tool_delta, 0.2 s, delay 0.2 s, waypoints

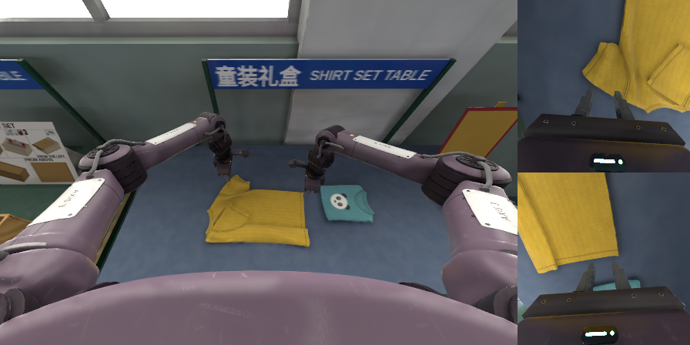R 205 653 365, -3 100 -6, 22 7 97, 32. L -138 648 446, 0 100 2, -4 2 -100, 38. Base. Head 0 54. Camera 739, 0 82 58, 100 0 0

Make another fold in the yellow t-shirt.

R507519498499499484500 L514468504496500498500 B500500500
